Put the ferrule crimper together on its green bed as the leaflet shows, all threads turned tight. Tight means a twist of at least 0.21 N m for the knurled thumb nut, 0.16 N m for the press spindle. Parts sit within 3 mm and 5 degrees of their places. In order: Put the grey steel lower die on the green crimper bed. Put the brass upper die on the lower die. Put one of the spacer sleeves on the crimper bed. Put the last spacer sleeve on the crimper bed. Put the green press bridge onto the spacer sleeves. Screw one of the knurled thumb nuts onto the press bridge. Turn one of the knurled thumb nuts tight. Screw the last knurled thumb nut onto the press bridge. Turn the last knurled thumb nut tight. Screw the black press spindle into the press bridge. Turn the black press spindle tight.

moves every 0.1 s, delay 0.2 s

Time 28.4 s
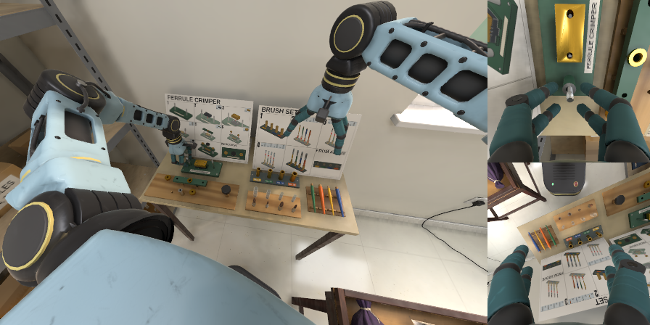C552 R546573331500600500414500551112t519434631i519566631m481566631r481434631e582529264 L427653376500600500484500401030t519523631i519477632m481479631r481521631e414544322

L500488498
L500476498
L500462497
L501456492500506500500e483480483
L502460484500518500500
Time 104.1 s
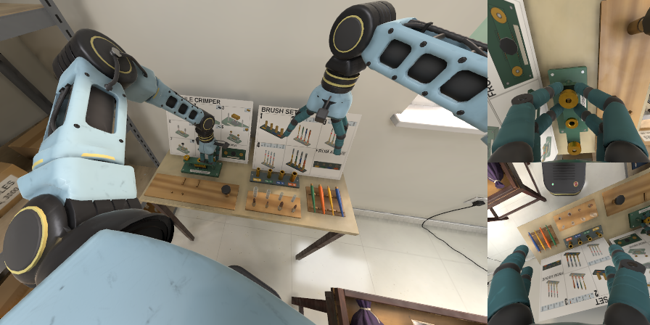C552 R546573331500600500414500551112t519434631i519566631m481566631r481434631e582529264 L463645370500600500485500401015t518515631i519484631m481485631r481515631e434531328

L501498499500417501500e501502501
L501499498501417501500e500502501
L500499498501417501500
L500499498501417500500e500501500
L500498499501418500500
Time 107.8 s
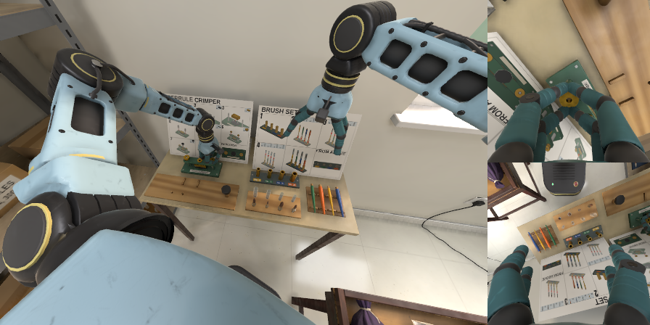C552 R546573331500600500414500551112t519434631i519566631m481566631r481434631e582529264 L463645370500600500426500433000t519505630i519493631m481497629r481504629e425538327

L500498498500583501500e502501501
L500498498500583500500t499493497
L500498498500583500500e503499501
L500498498500583500500
L500498498500583500500e503499501
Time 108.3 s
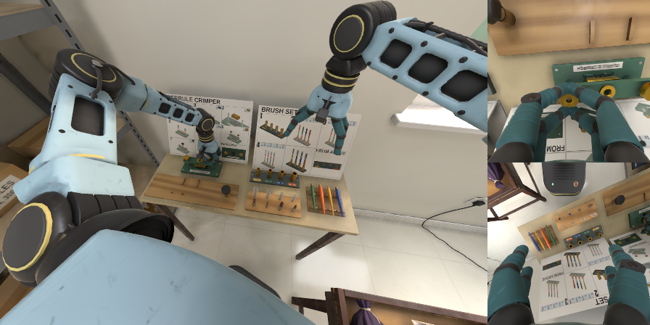C552 R546573331500600500414500551112t519434631i519566631m481566631r481434631e582529264 L463645370500600500406500535000t519503629i519496630m481498629r481504629e425538327

L500498499500583500500e502501501
L500498499500582500500
L500498499500581500500
L500498499501572500500
L500498499501560500500
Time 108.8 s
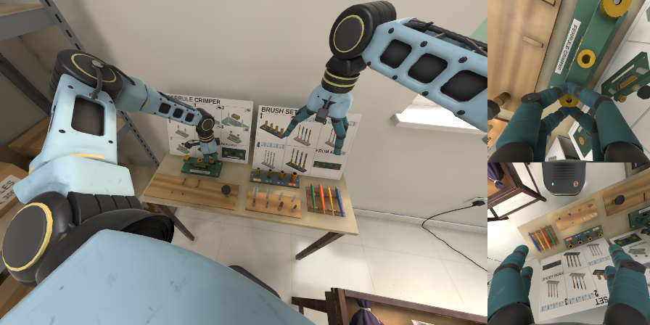C552 R546573331500600500414500551112t519434631i519566631m481566631r481434631e582529264 L463645370500600500488500599000t519502629i519496630m481498629r481504630e425538327

L500498499501540500500i500514493m500512494r500486494
hold
L500498499500510500500
Lm500513493r500486492
L500498499500501500500
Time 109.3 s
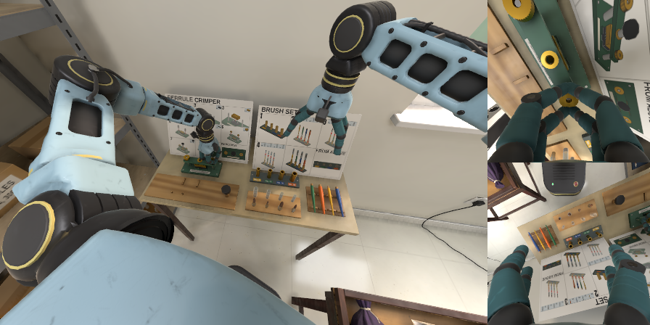C552 R546573331500600500414500551112t519434631i519566631m481566631r481434631e582529264 L463645370500600500558500582000t519502629i519496630m481498630r481504630e423540327

Li500512494m500511495r500488494
Lm500511494
L500498499500499500500t499499499i500507496m500506496r500493496
L500499499500495500500t499507501i500497499m500495499r500503499
L500499499500484500500t499513502i500490501m500488501r500511501e506496502
L500498499501469500500t499513502i500489501m500487502r500512501
L500498498501450500500t499512502i500488502m500487502r500513502
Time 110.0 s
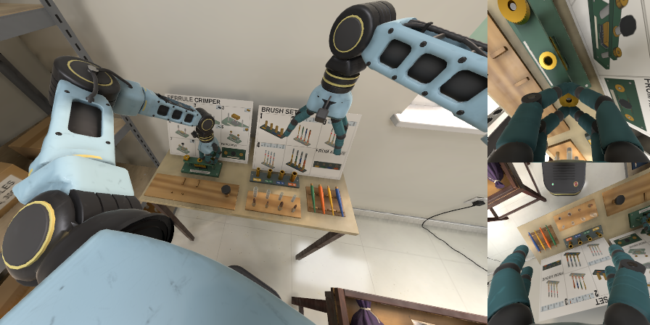C552 R546573331500600500414500551112t519434631i519566631m481566631r481434631e582529264 L463645370500600500559500580000t519503629i519495630m481497629r481504630e423541327

L500499497500434500500t500505500i500490501m500490501
L500499498500424500500t500500499i500497500m500495500r500502500
L501499498500419500500t500498500i500501500m500501500r500499500e513493504
L500499499500417501500
L501499499500416500500e517489504
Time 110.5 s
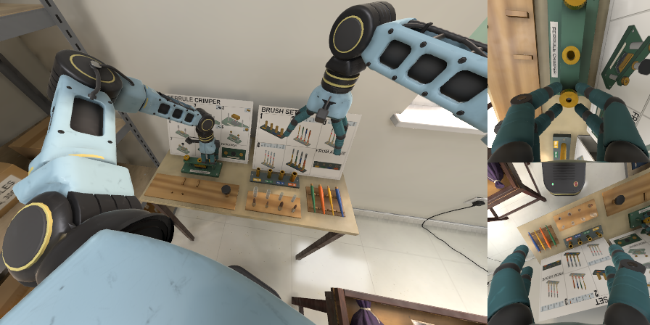C552 R546573331500600500414500551112t519434631i519566631m481566631r481434631e582529264 L463645370500600500501500600018t518517631i519482631m481482631r481517631e425538327

L500499499500416500500r500499500
L500499498500416500500
L500498499500416500500e520489503
L500498499500416500500e516491502
L500499499500416500500e511496502
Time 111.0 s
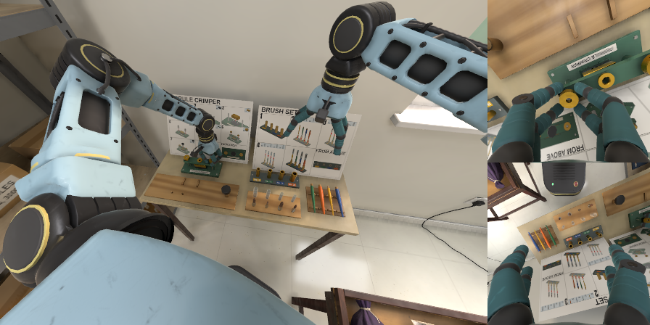C552 R546573331500600500414500551112t519434631i519566631m481566631r481434631e582529264 L463645370500600500411500546014t518515631i519485631m481485631r481515631e430534328

L500499498500416500500e506498501
L500499498500416500500e503501501
L500499498500417500500e501502501
L500498499500417500500e500502501
L500498499500416500500e501502501
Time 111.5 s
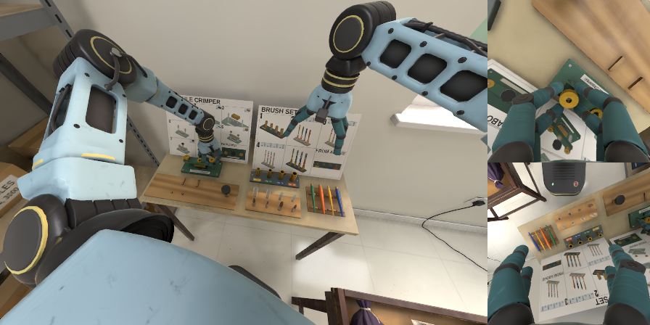C552 R546573331500600500414500551112t519434631i519566631m481566631r481434631e582529264 L463645370500600500419500441014t518515631i519485631m481485631r481515631e434531328

L500499499500416500500e501502501
L500499498500416500500e501502501
L501499498500416500500e501502501
L500499498501416500500e501501501
L500499498501416501500e501502501
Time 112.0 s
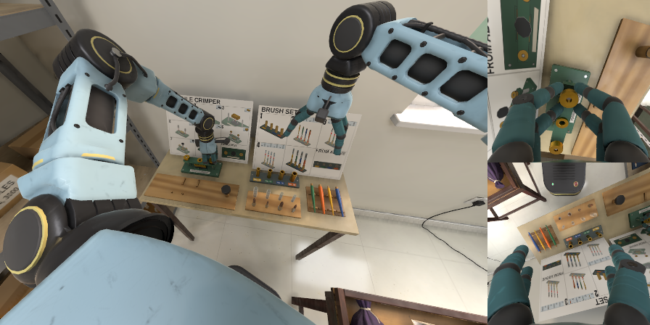C552 R546573331500600500414500551112t519434631i519566631m481566631r481434631e582529264 L463645370500600500516500401014t518515631i519485631m481485631r481515631e434531328

L500499498500416501500e500503501
L500499499500416500500
L500499499500418500500e502501501
L500499499501427500500
L501498498500440500500
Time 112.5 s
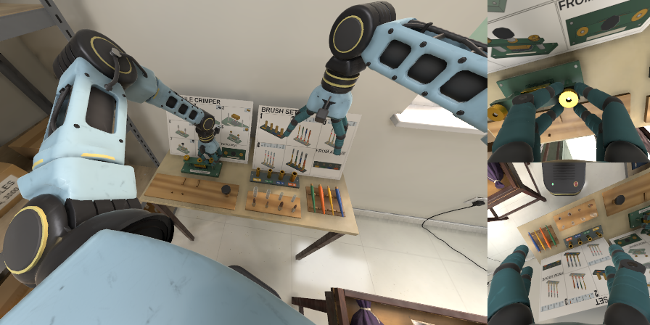C552 R546573331500600500414500551112t519434631i519566631m481566631r481434631e582529264 L463645370500600500595500470014t518515631i519485631m481485631r481515631e434531329

L501499498500460500500
hold
L500499499
L500499499500497501500
hold
